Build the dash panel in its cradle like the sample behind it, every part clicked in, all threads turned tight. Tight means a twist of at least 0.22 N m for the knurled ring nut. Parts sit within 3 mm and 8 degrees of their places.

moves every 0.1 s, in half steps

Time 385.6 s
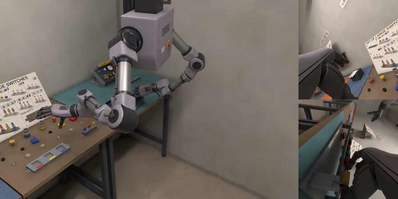C530 R483730668427547550436481425023t515520608i523573610m505544574r489540566l473538559e580653633 L384689528436577501577564498096t515512623i526395624m505394625r484394622l460398603e480644462

R500484500
R502482501
R499482502498502499500t500499500i500501500
R493486510489510495500
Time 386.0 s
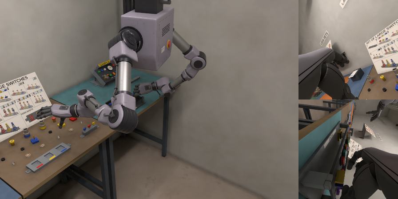C530 R483726668428548550436481426023t515520608i523573610m505544574r489540566l473538560e582651634 L384689528436577501577564498096t515512623i526395624m505394625r484394622l460398603e480644462

R485492519479518493500
R479496526476522491500
R475498530475522493500
R472498538475524493500
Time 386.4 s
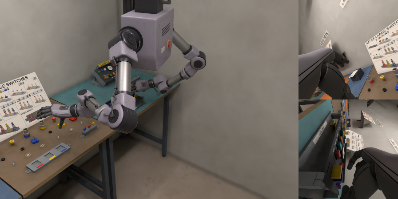C530 R480725673439560551425474440024t515519608i523574610m505544574r489540566l473538560e582651635 L384689528436577501577564498096t515512623i526395624m505394625r484394622l460398603e480644462

R466496546475524493500
R461496551475524493500
R460496554477524494500
R459498556477526494500
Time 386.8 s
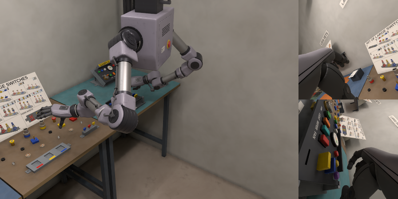C530 R472725684451573548414468460024t515519608i523574610m505544574r489540566l473538560e578656642 L384689528436577501577564498096t515512623i526395624m505394625r484394622l460398603e480644462

R462498555477526494500
R463498556477528494500
R466498555478530494500
R466498550479528497500
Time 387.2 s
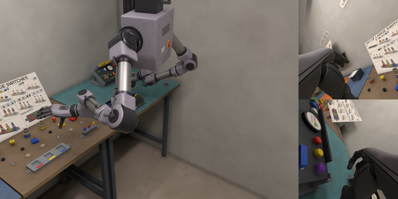C530 R465725696464583543407468484024t515519608i523574610m505544574r489540566l473538560e571660651 L384689528436577501577564498096t515512623i526395624m505394625r484394622l460398603e480644462

R468498545479528497500
R471498540479528497500
R477498536479528497500
R482498529478528499500
